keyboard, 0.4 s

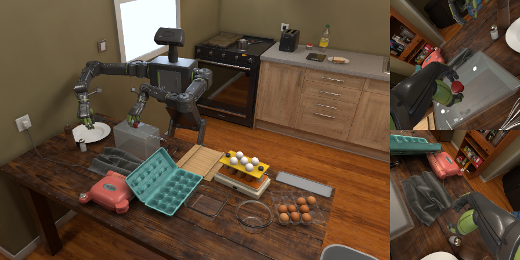R -603 925 1584, 17 98 11, 6 10 -99, 36, tips 15 21 124, 24 72 125, 6 72 125, -10 41 66, -21 39 60. L -362 951 1647, 1 100 0, 59 0 81, 39, tips 15 -20 124, 24 -74 125, 6 -73 125, -10 -41 62, -22 -40 56. Base. Camera 1910, 0 52 86, 100 -1 0

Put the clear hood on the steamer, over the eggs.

R> a25 r50 w3 k5 e3 j8 L> a1 f1 w1 x1 ring 0 0 2 little 1 0 3
